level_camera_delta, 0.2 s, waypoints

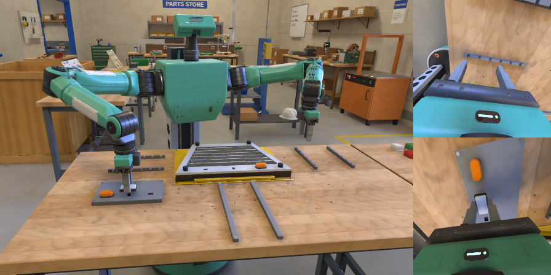R -250 467 817, 0 100 0, -10 0 99, 27. L 443 421 1199, 0 100 0, 10 0 -100, 70. Base. Camera 509, 0 34 94, 100 -1 0

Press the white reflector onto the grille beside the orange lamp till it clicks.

R515465506500500500487 L500500500500500500500 B500500500
